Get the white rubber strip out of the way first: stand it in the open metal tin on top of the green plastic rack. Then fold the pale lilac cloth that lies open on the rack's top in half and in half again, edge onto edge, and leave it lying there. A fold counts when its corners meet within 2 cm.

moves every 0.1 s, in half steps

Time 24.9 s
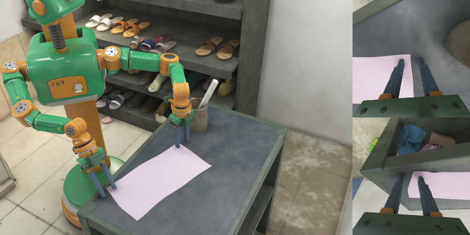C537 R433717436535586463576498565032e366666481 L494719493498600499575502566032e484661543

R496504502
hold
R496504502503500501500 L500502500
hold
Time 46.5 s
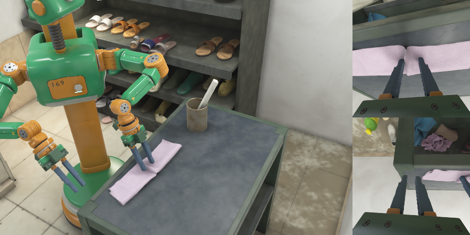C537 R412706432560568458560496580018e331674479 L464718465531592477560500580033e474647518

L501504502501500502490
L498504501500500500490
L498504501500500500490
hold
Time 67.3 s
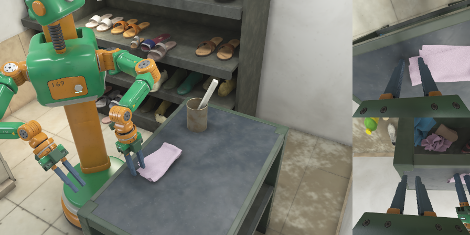C537 R412706432560568458560496580018e331674479 L455718460514599494568495573031e467648510

L499504503
L499506503
hold
hold
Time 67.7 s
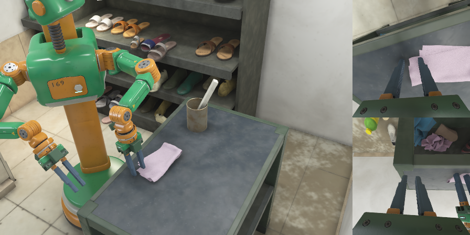C537 R412706432560568458560496580018e331674479 L455718460514599494568495573031e467648510

hold
hold
L504506507
L508506511500502500469
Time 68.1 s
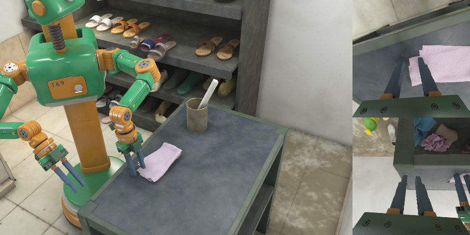C537 R412706432560568458560496580018e331674479 L456718460514599494568495573031e467648510

L514506518
L514506518502500499500
L508506511
hold
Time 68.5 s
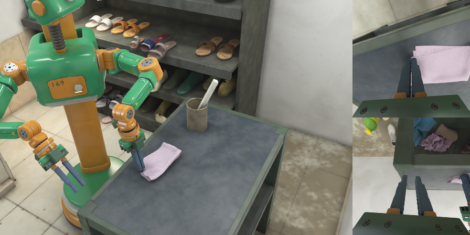C537 R412706432560568458560496580018e331674479 L458718463514599494569495573001e469648512

L503506505500500500500
hold
L502506504
hold
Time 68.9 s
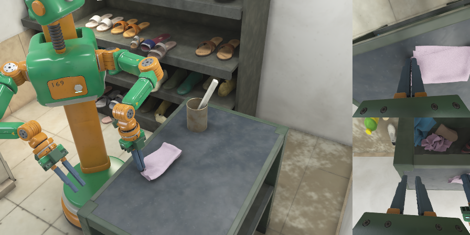C537 R412706432560568458560496580018e331674479 L458718463514599494569495573001e470648512

L501504502
L505490502
L509476500
L517476493
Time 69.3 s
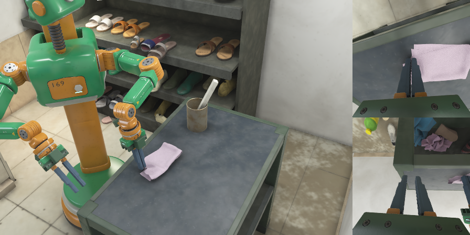C537 R412706432560568458560496580018e331674479 L459716463514599494569495573001e470647513

L519486488
L513496491
hold
hold
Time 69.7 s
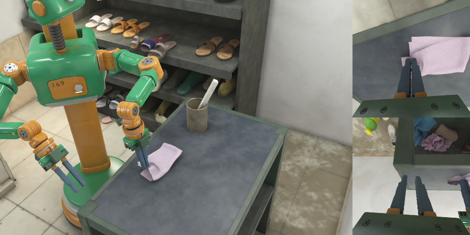C537 R412706432560568458560496580018e331674479 L462715461514599494569495573001e469647512

hold
hold
L501506497
L502514495500500500518
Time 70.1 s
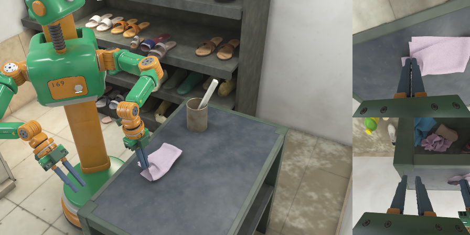C537 R412706432560568458560496580018e330674479 L462715461514599494569495573001e469647512

L495510491
L491504491500500500514
L491498491
L493496495500500500503
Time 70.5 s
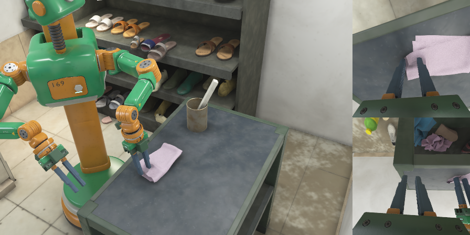C537 R412706432560568458560496580018e331674479 L461716459514599495569494573026e467648510

L494484497
L494472497497500499503
L494468497
L495474496500500500500
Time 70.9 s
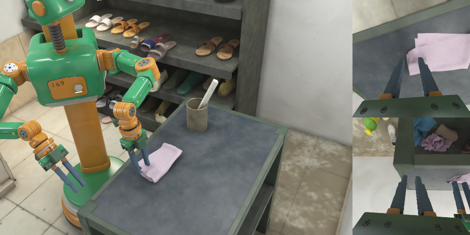C537 R412706432560568458560496580018e331674479 L460712457514599494568495573032e467646510

L497484499
L498494501
hold
hold
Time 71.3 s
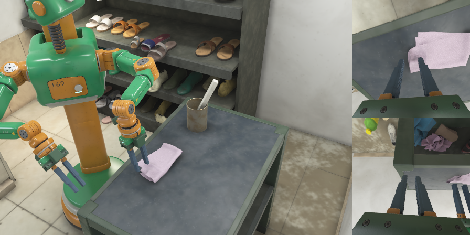C537 R412706432560568458560496580018e331674479 L460710457514599494568495573032e466646509

L505504497501500497504
L519512488506500494500
L521524484506500494500
L513534491504498495500
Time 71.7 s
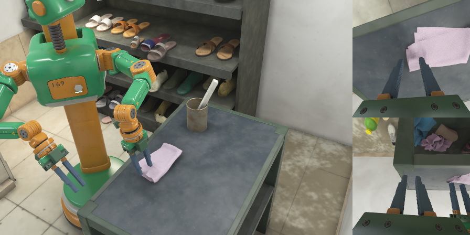C537 R412706432560568458561496580018e331674479 L462712455516599498568491572036e463648506

L505532497
L501518502
L499508503
L499506503
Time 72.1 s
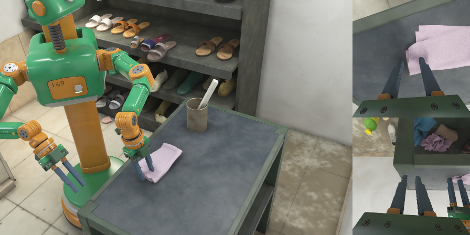C537 R412706432560568458560496580018e330674479 L463717454518598498568489573036e462650505

hold
L498504501
L498506501
L499506503
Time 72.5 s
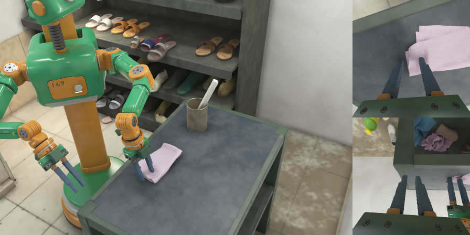C537 R412706432560568458560496580018e331674479 L463718454518598498568489573036e462651505

hold
hold
hold
hold
